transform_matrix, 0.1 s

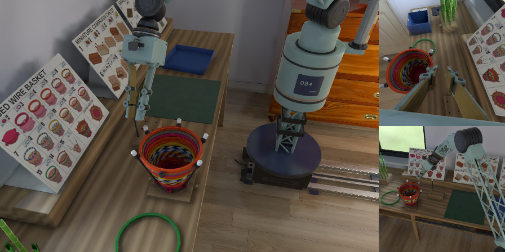R 804 -668 257, 58 -5 -82, -26 -96 -13, 27. Base. Camera 1506 -341 859, -74 -15 -66, -20 98 0
matrix: 0.774 -0.263 0.576 0.804 -0.290 -0.956 -0.047 -0.668 0.563 -0.130 -0.816 0.257; gripper: 0.027
base: 0.000 0.000 0.000

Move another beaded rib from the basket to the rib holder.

matrix: 0.751 -0.391 0.532 0.840 -0.404 -0.909 -0.098 -0.652 0.522 -0.142 -0.841 0.262
